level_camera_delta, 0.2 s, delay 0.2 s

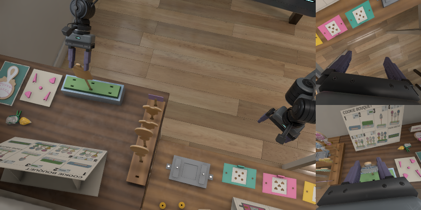R -293 912 508, -15 64 -75, -98 0 20, 47. L 430 971 276, -11 99 0, -67 -7 74, 94. Base. Camera 1194, 1 93 36, 100 -1 0

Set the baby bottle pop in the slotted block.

R500506500500500500491 B500500500
